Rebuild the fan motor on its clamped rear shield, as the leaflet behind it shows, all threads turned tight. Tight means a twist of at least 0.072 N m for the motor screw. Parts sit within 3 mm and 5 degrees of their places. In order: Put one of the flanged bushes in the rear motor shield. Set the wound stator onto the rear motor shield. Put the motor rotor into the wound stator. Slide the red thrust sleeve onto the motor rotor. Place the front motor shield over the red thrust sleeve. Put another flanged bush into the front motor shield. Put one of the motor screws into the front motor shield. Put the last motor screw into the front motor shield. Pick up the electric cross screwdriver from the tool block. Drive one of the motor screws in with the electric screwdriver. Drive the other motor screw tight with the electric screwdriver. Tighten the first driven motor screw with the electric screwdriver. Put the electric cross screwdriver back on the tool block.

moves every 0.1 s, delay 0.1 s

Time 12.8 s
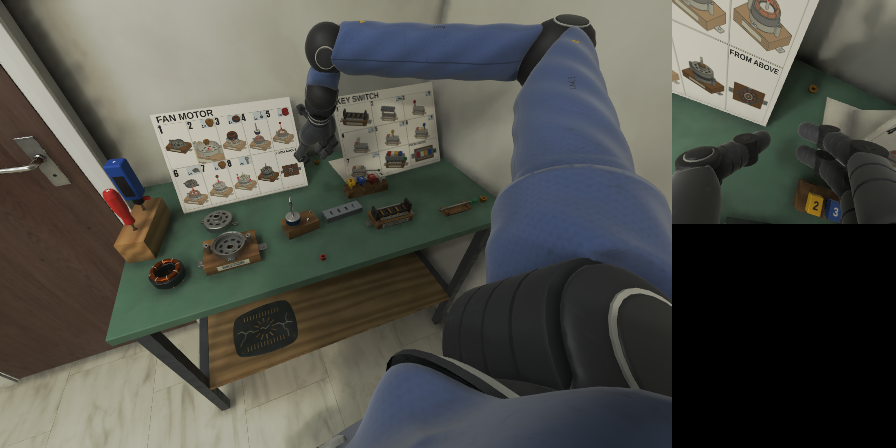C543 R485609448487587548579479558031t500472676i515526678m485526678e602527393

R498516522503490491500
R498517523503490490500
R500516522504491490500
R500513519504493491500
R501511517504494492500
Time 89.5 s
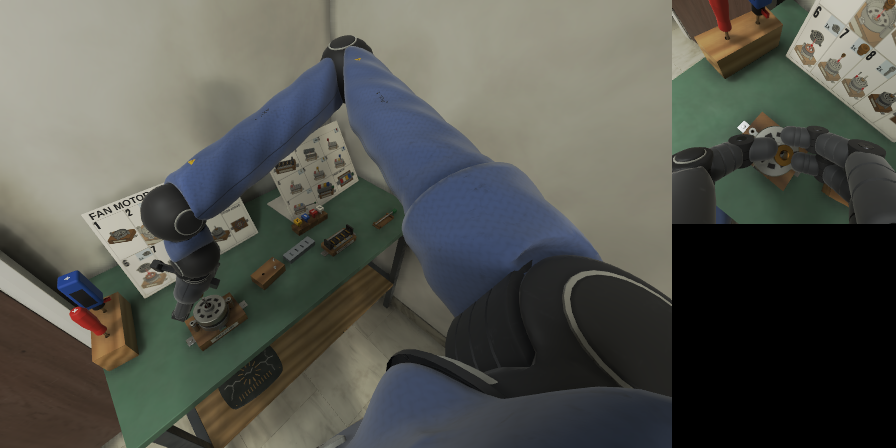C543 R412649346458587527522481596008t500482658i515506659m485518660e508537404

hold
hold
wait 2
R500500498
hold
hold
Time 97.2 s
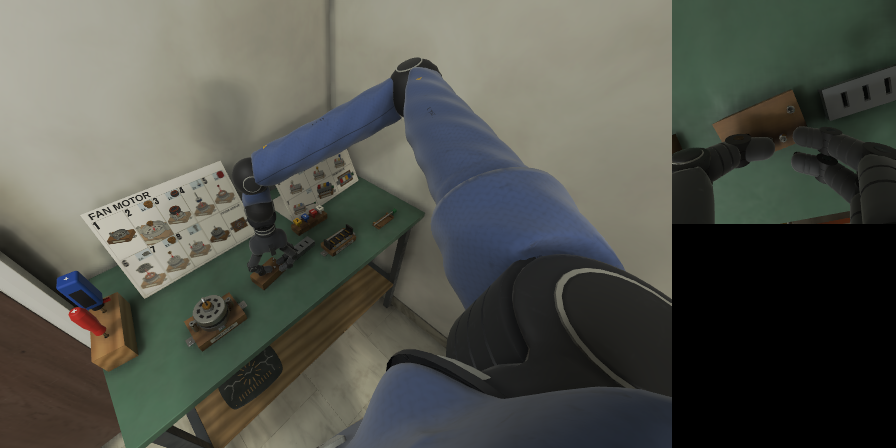C543 R452679388501600500590499544016t500480658i515518660m485519660e545546409

Rt500501500i500499500m500499500
R499499499t500500501i500501501m500500501
Rt500499501i500501501
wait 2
Rt500505500i500495500m500495500
hold
Rt500505500i500495500m500495500
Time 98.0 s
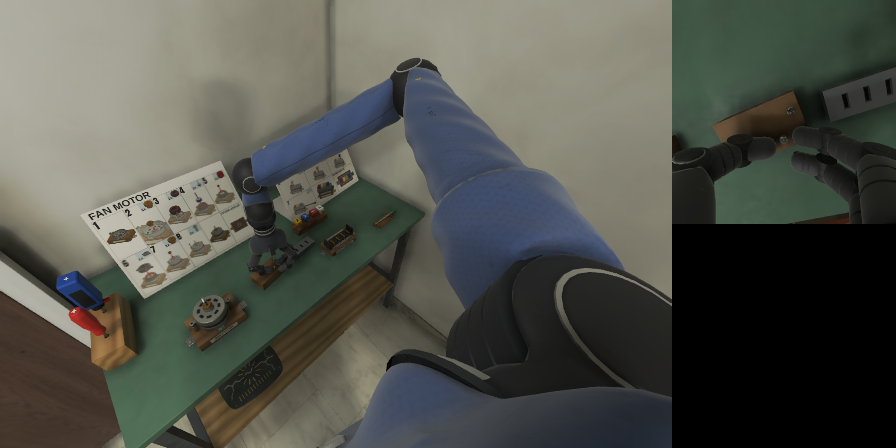C543 R452679388501600500590499544014t500481659i515517660m485518660e545546409

Rt500504500i500495500m500495500
Rt500503500i500495500m500495500
Rt500504500i500495500m500494500
Rt500504500i500496500
Rt500500499i500499499m500499499
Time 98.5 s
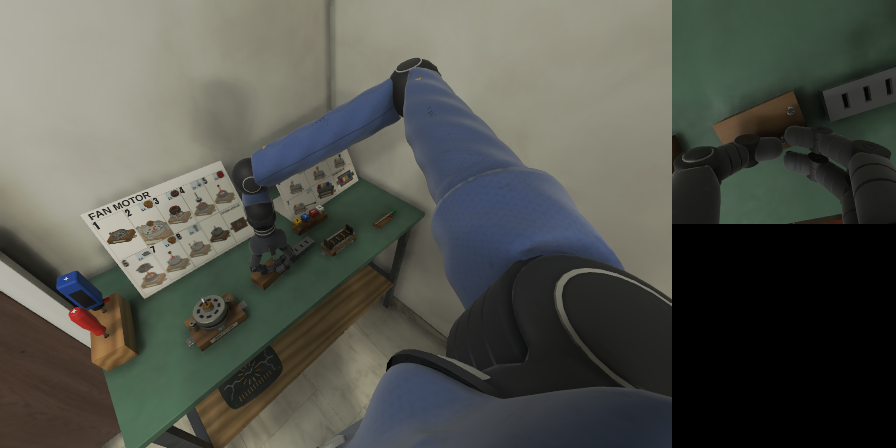C543 R452679388501600500590499544000t500488659i515509660m485508661e545546409

hold
hold
R500497499t500502500i500498500m500499500
R500493498t500502500
R500490498
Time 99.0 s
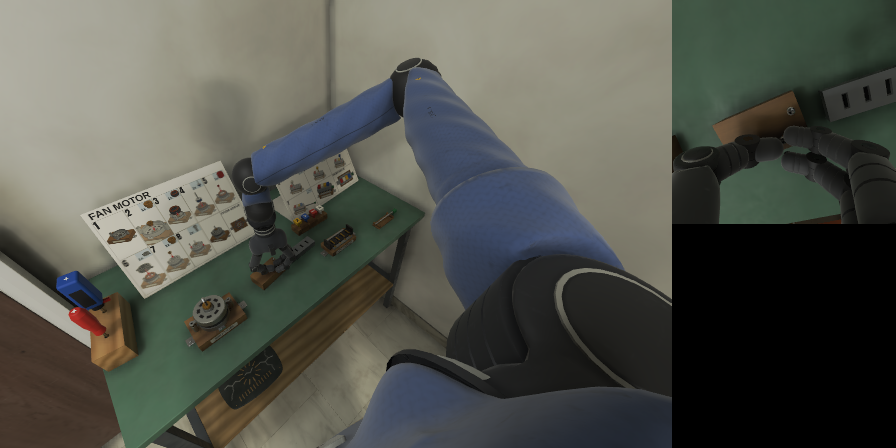C543 R452679388501600500590499544000t500488659i515509660m485508660e545545409

R500490499i500498499
R499489498500501500500
R499486496500502500500
R497481489500505500500e499490499
R495476480500509500500e496488499
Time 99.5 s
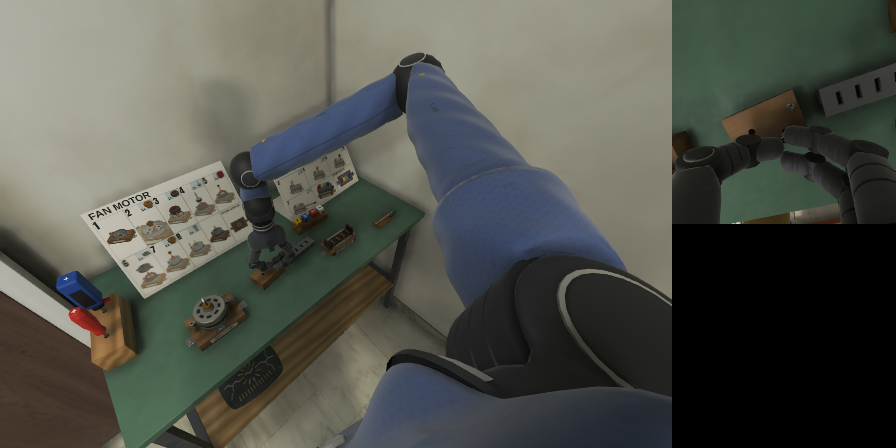C543 R452673387500600500591500542000t500488659i515509661m485507660e546542408

R493471473500513500500e494488499
R493469469500516499500e490487499
R493472469500517499500e489486499
R491474471500518499500e483479497
R491479474500518499500e481475496
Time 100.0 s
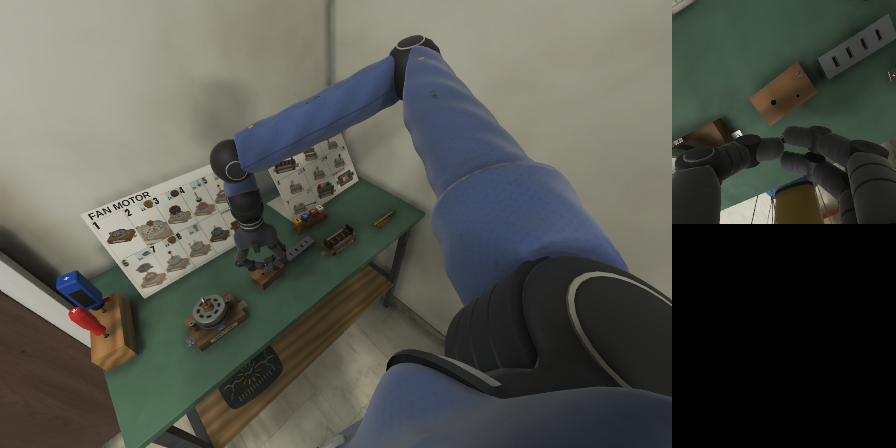C543 R448659373500600501599500517000t500488659i515509661m485507660e540533407

R489482476499518500500e481482495
R488486478499519500500
R488488478500519500500
R487490479500518499500e480493497
R485492480499518499500e476484494
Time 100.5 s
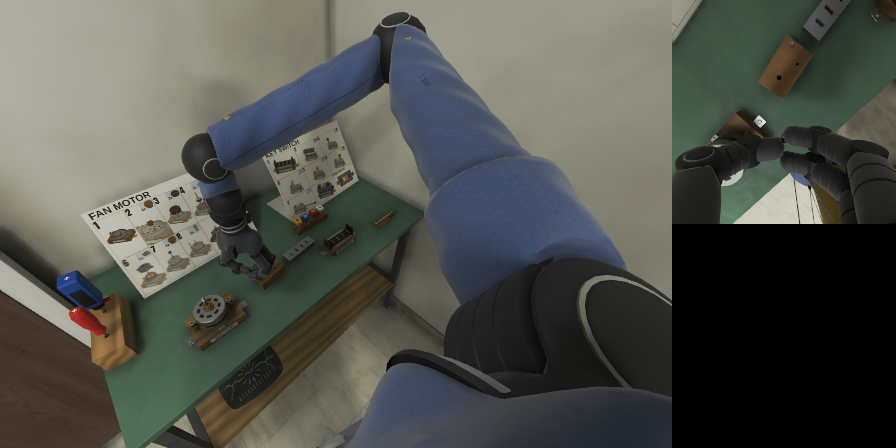C543 R442651361500600501598500482000t500489659i515509660m485507660e529525405

R484494480500518500500e476483493
R483495481500518500500
R483497481500518500500
R482498482500518500500
R481499481500518500500
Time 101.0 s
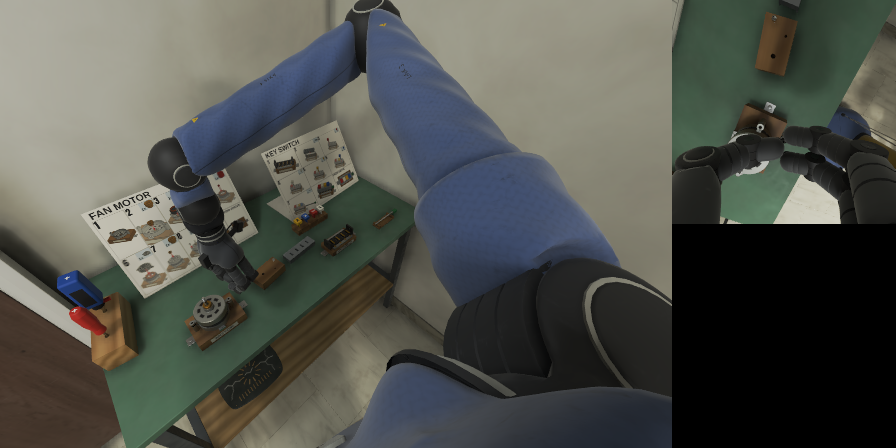C543 R434649353501600500588499453000t500489659i515509660m485507660e518521403

R480499480500518500500
R479498479500518501500e476504494
R478498478500518501500e475503493
R474500477500518500500e470507492
R469504477500518500500e465511490
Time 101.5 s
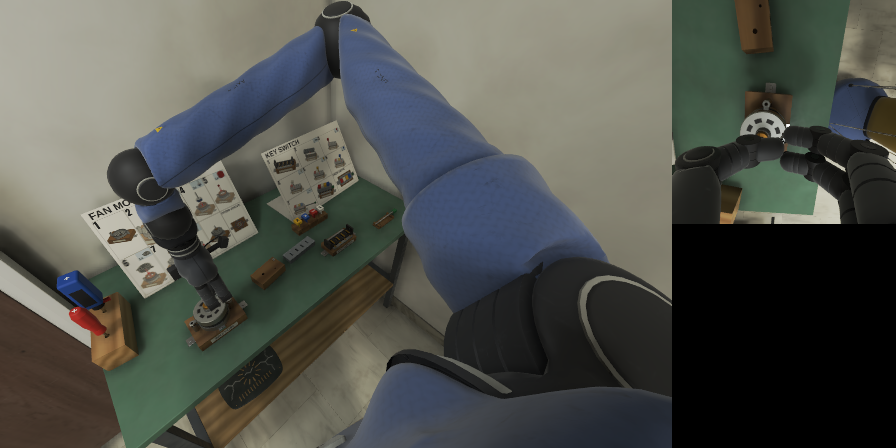C543 R422649342501600500565500424000t500489659i515509660m485507660e500523399

R466509482500517500500e466513490
R464515490500515501500e469516490
R470517496500512501500
R480517498500508501500
R490513499500505501500
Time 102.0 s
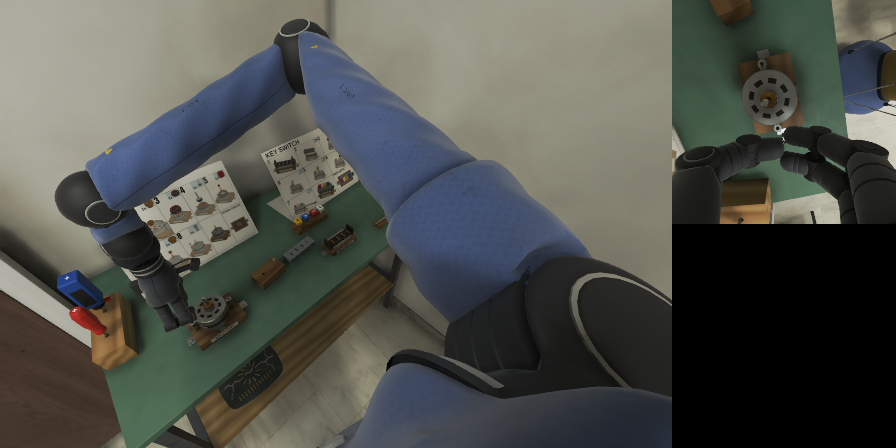C543 R406655336501600499543499410000t500489659i515509660m485507660e486529394

R497510498
R499505499
R500502499
hold
hold
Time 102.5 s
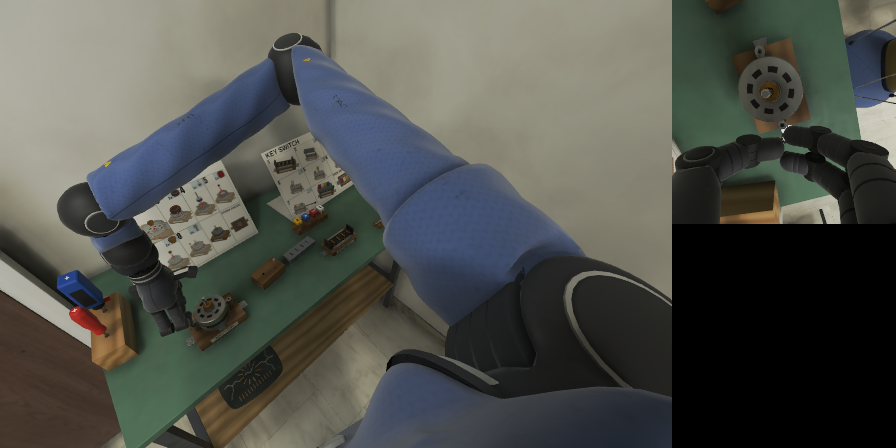C543 R403660336500600499539499408000t500489659i515509660m485507660e484533394

hold
R500504499500500499500
R500509500
R499512500500500499500
R499511499500500499500
R500509499
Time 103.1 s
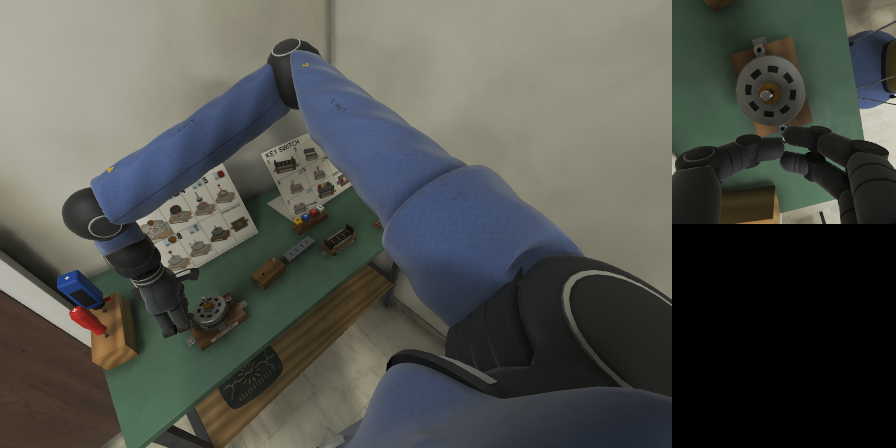C543 R403664337502600499539498408000t500489659i515509660m485507660e482537394

R500506499
hold
hold
hold
R500501498
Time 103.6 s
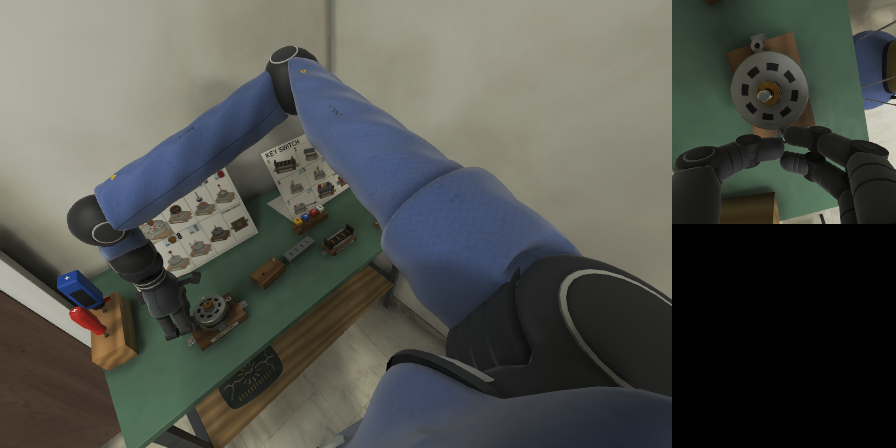C543 R403667337502600499539498408000t500489659i515509660m485507660e482538394

R500502498
R500503498
R500503499
R500503499
R500504499
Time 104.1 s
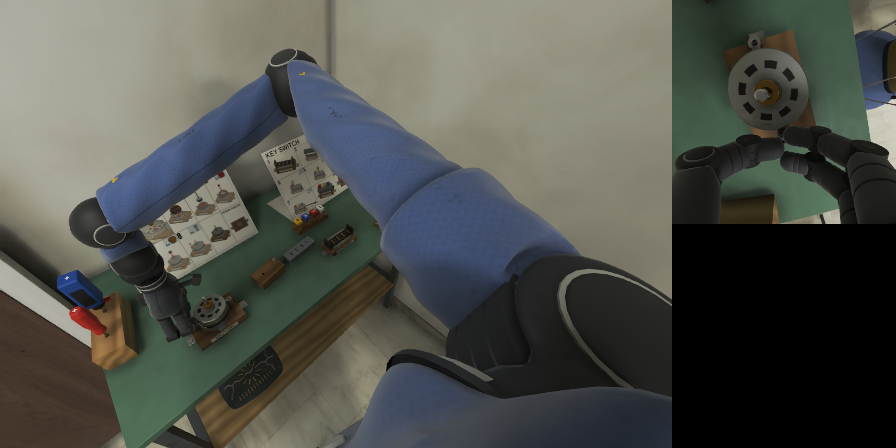C543 R403668337502600499539498408000t500489659i515509660m485507660e482540394

R500504499
R500503499
hold
R500500499
hold
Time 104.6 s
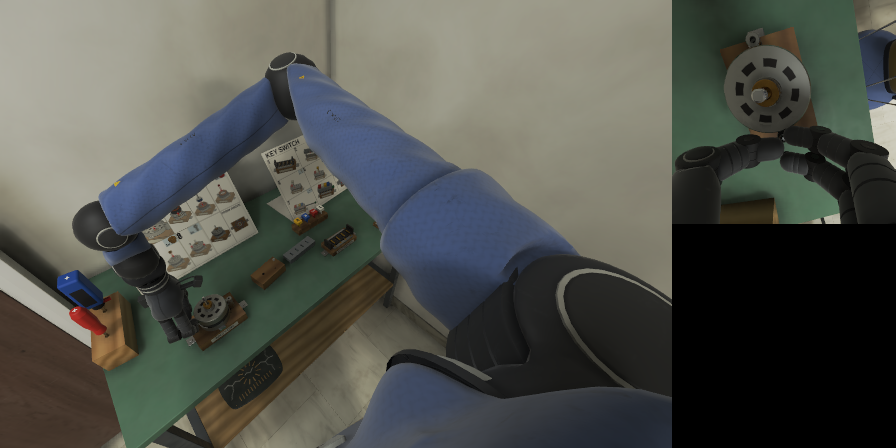C543 R403670337502600499539498408000t500488659i515509660m485507660e481541394

hold
Rt500501500i500499499
Rt500500499i500499500
Rt500498500i500502500m500502500
Rt500497500i500503500m500503500
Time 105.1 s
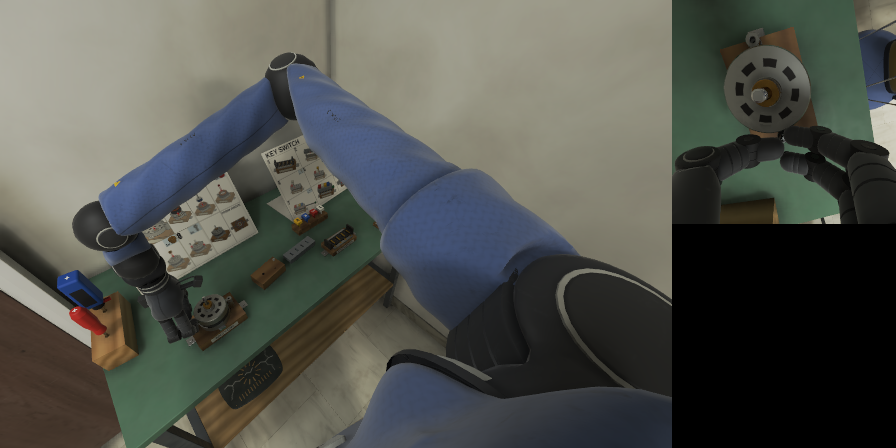C543 R403670337502600499539498408000t500488658i515509660m485507660e481541394

Rt500495500i500505500m500505500
Rt500492500i500509500m500510500
Rt500495500i500508500
Rt500497500i500505500
hold
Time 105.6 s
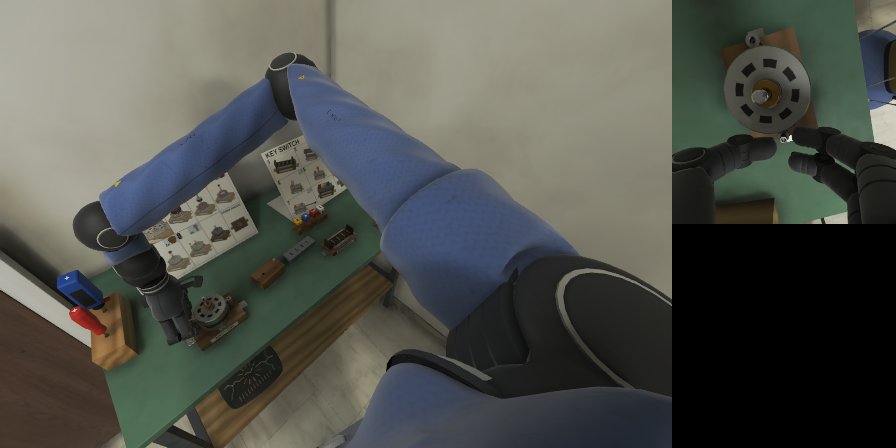C543 R403670337502600499539498408015t500480659i515519660m485517660e481541394

hold
R500495499
R500487499
R500478499501498500500e502483499
R501471498502494501500
R505464500504488504500
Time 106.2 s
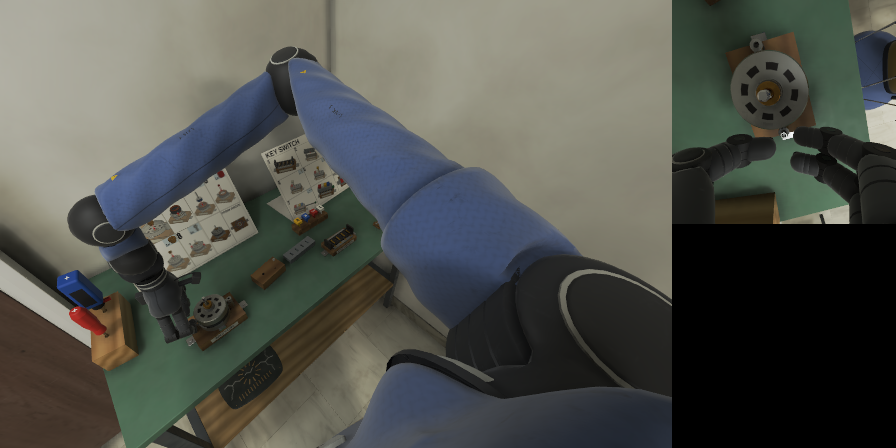C543 R404664337502600500541499409016t500480659i515519660m485518660e482534393

R512459504507482507500
R522465510510478509500
R533481515513476509500e538477511
R538495518515475509500e539488512
R536501518516475508500e537497512
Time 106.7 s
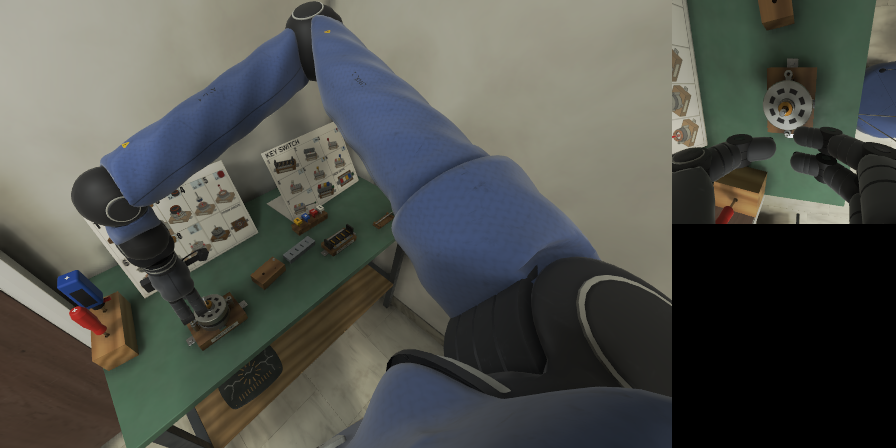C543 R414649343485598515570522432016t500480659i515519660m485518660e499520398

R532502519516474506500e537503512
R528504519516473503500e537507512
R526505521515473500500e542511513
R524507523514473496500e546515514
R521509526511473493500e550514512
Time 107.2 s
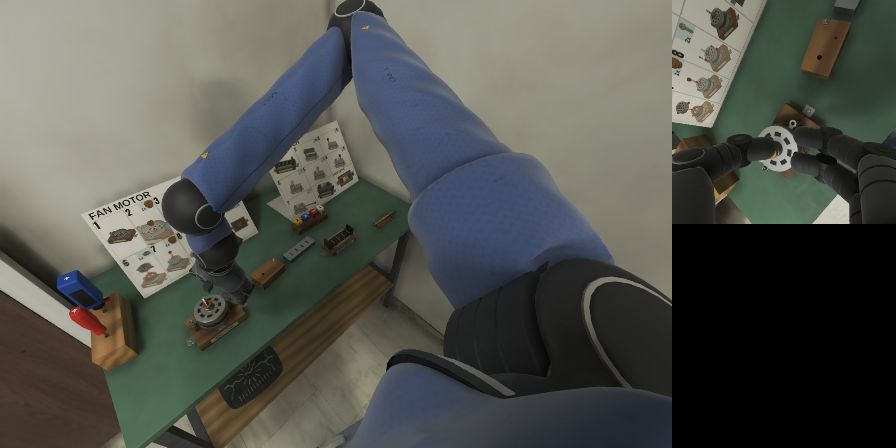C543 R430651354467590529590539482016t500480659i515519660m485518660e519524404

R517511527508472489500e550511510
R514511529504472486500e546508507
R512511529501473484500e536504504
R512512531498474483500
R511513533495474483500
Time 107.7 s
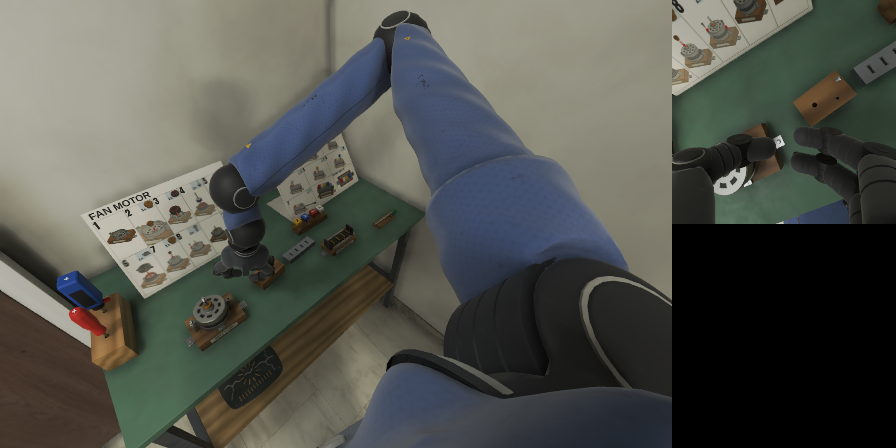C543 R438658369475594522593517533016t500480659i515519660m485518660e537526406

R513514536493475484500
R515517540493475485500
R516518541493477487500
R515517539494480491500e508518503
R512515530496486494500e509521504
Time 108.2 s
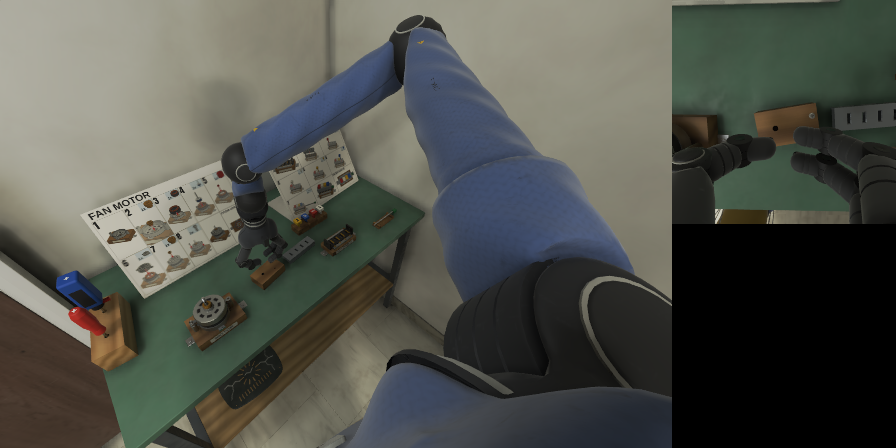C543 R447668390496600503572501569016t500480659i515519660m485518660e543530407

R508514517498492497500
R502510506500496499500
hold
R500499499
hold
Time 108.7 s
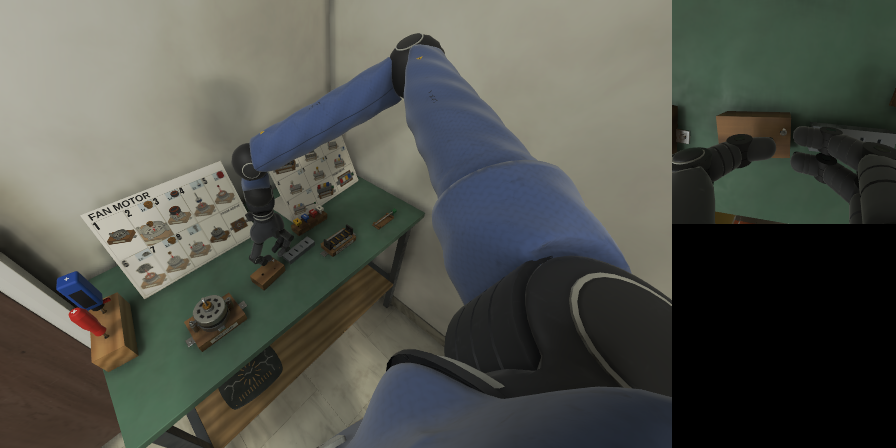C543 R450674397500600499564501577016t500480659i515519660m485518660e544535408

hold
hold
R499506498
R499512497501501500500
R500513497
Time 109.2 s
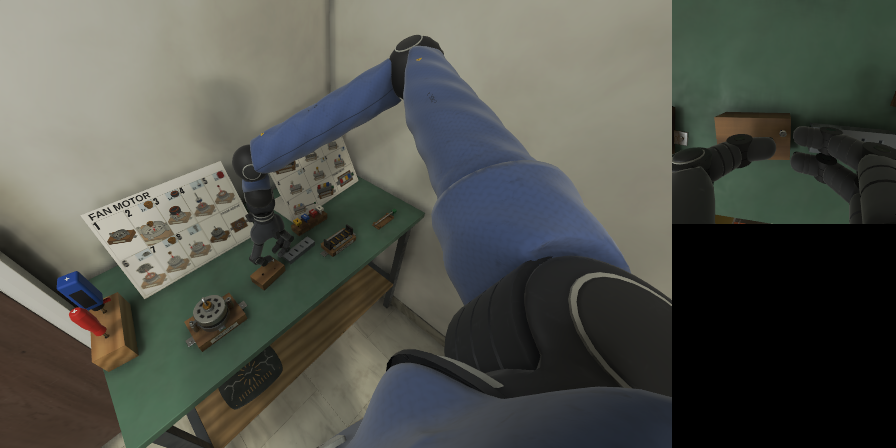C543 R450677397500600500564500577016t500480659i515519660m485518660e543537408

R500510498
hold
R500500499
hold
hold
Rt500506500i500495500m500495500
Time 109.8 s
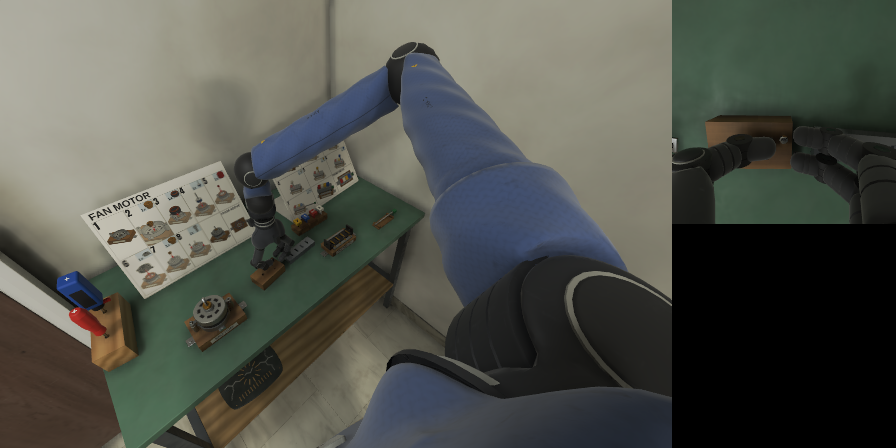C543 R450680396500600500564500577016t500480659i515519660m485518660e542539408

hold
Rt500505500i500495500
Rt500503500i500495500m500495500
Rt500503500i500495500
Rt500503500i500495500m500495500
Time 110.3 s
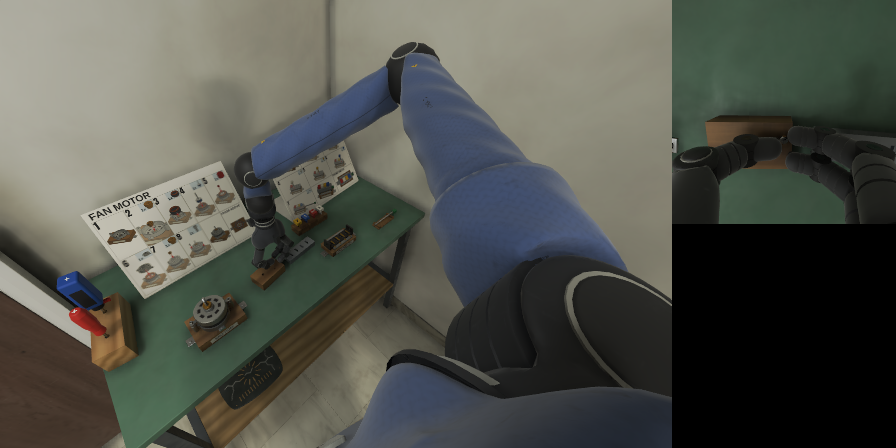C543 R450680396500600500564500577002t500487659i515511660m485511660e542539408

Rt500504500i500495500m500495500
Rt500500499i500499499m500501500
Rt500500499m500501500
hold
R500497499t500501500i500498500m500499500
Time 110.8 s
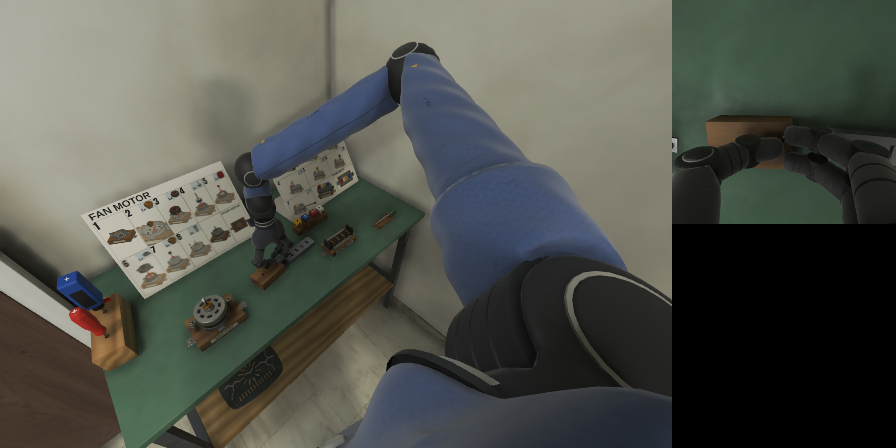C543 R450680396500600500564500577000t500488658i515510660m485509660e542539408

R500493499i500498500
R500490498
R500489498
R499488497500499499500
R497487494500497499500
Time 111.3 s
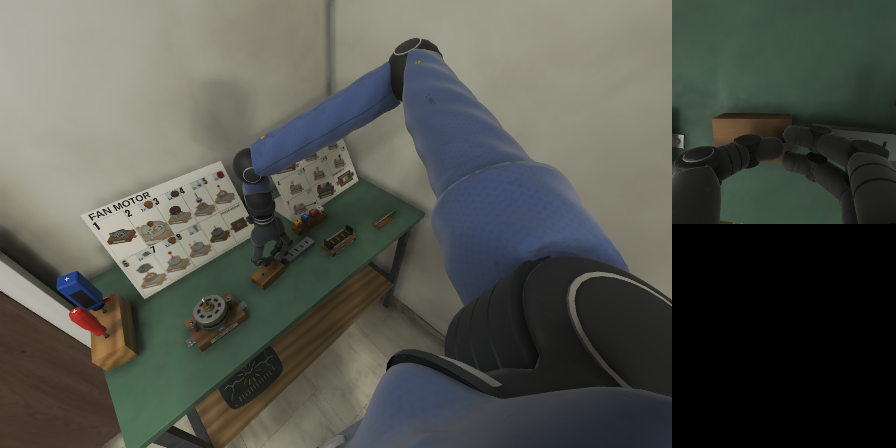C543 R450675396500600500564500577000t500488659i515509660m485509660e543536408

R492487487500494500500
R487487477500489500500e485491498
R484486472500485500500
R483487472500482500500
R485489474500481500500
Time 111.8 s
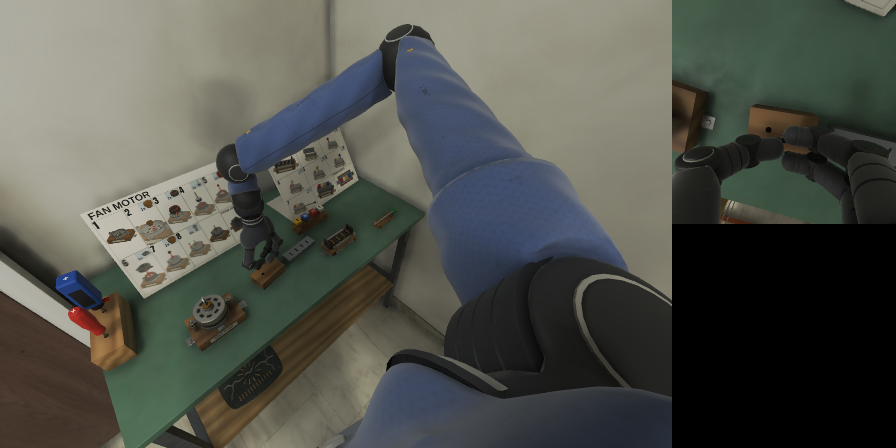C543 R443668386499600500546500589000t500488659i515509660m485508660e535531407

R487490477500481499500
R488490479500481500500
R488491480500481500500
R489491480500481500500e483491496
R488491480499481500500
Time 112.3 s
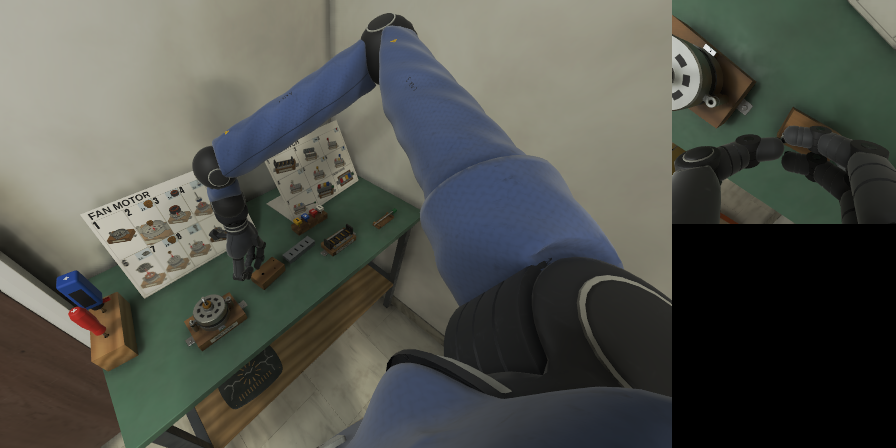C543 R436664375500600501512499599000t500488659i515509660m485508660e525526405

R488490479499481500500
R487490477500481500500
R485488474500482500500
R483487471500483500500
R484490473500486500500
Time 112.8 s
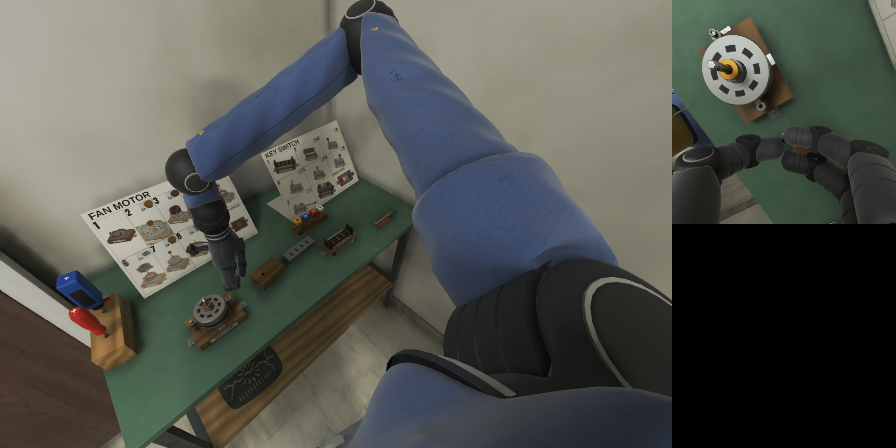C543 R429659363499600500477500597000t500488659i515509660m485508660e515521402

R487496477500490500500
R492501485499494500500
R497505493e494503499
R499505498e498502500
R500502499e499503500
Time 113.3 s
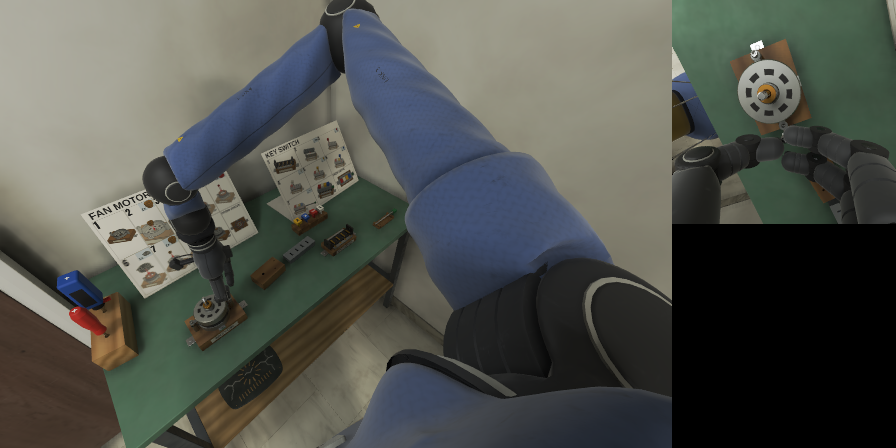C543 R425660357500600500468500595000t500488659i515509660m485508660e508520400

Re502503501
hold
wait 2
R500504498502500500500
R500510497504500501500
R500512497504500501500
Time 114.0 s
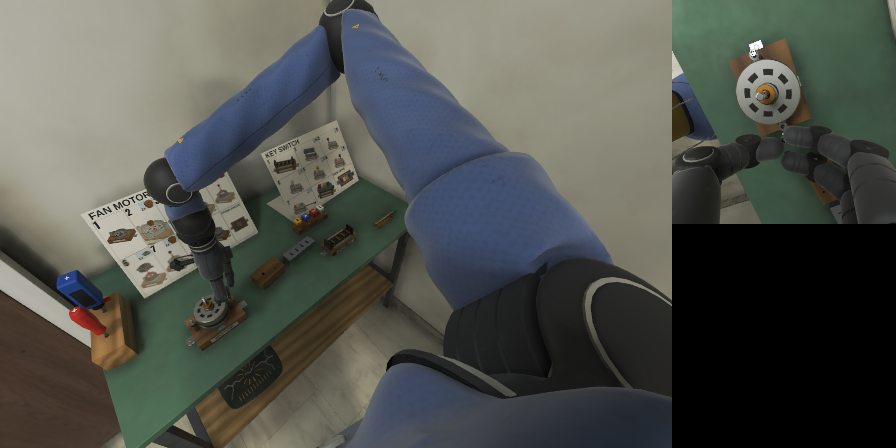C543 R425661356499600501468499595000t500488659i515509660m485508660e506521400

R500510498504500500500
R500508498
R500506498
hold
hold
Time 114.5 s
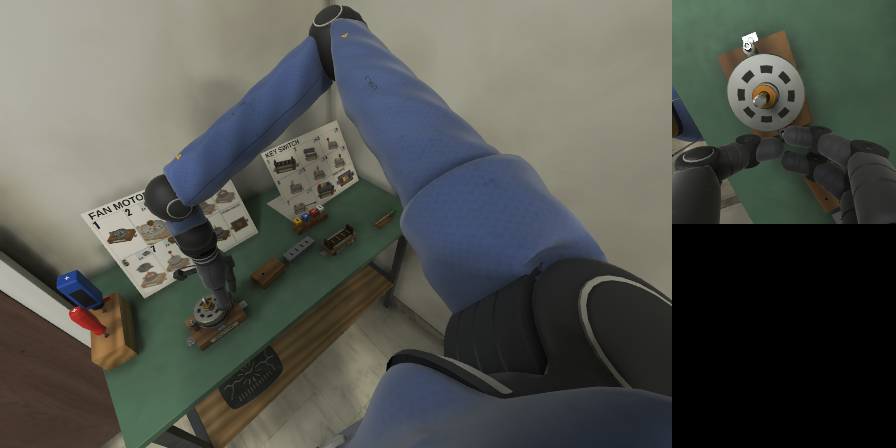C543 R425667356499600505468495594000t500488659i515509660m485508660e503524400

R500499499
hold
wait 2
R500501498
R500502498
R500503499
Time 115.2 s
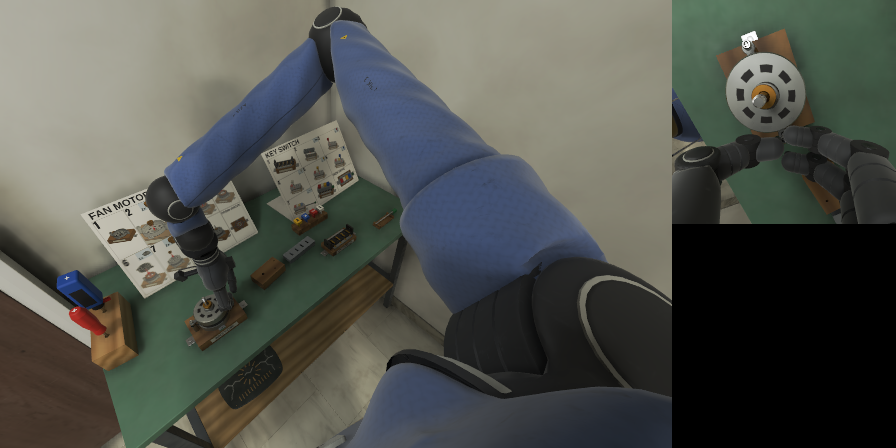C543 R425667356499600505468495594000t500488659i515509660m485508660e503525400

R500504499
R500506498
R500507498500500500500
R500507498
hold
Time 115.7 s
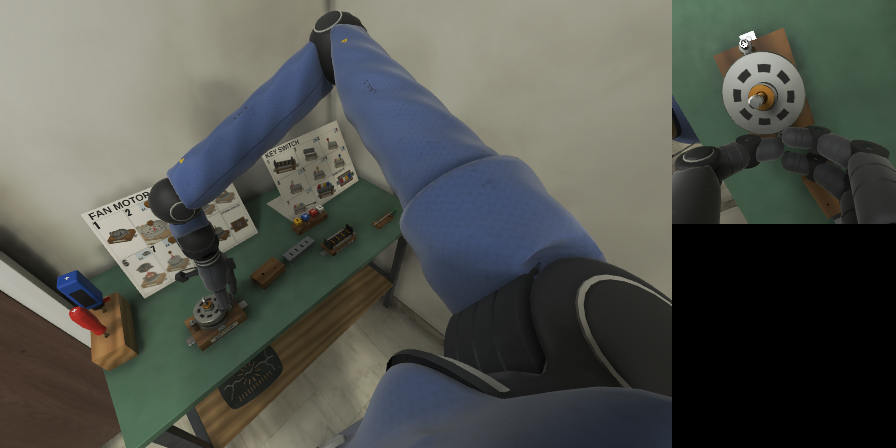C543 R425669357498600505468494595000t500488658i515507656m485508660e503526401

hold
R501502497
R500500498
R500498498
R500496498
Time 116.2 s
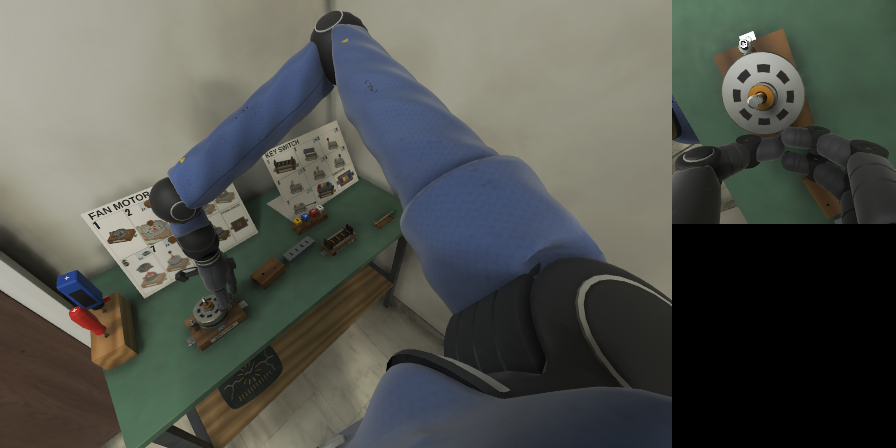C543 R425668356498600505468495595000t500489658i515506658m485508660e504526400

R500494499
R499492499
R499490499t500501500
R500488499
R500487499m500499500
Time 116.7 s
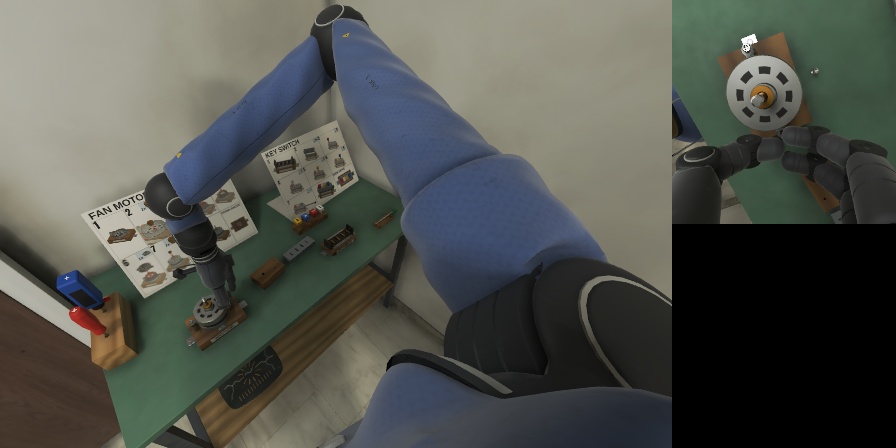C543 R425664357499600505468495594000t500490658i515507660m485508660e505523400

R500488498
R500492498i500499500
hold
hold
Rt500501500
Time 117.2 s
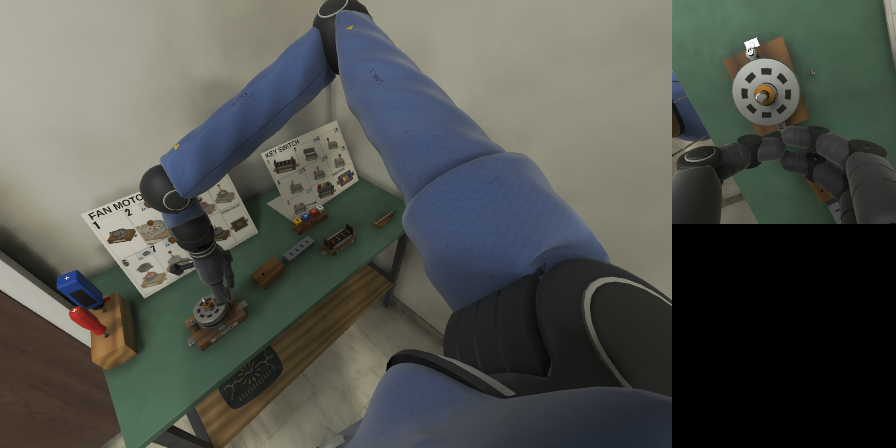C543 R425661356499600505468495595000t500490658i515507660m485508660e505521400

hold
hold
Rm500499500
hold
hold
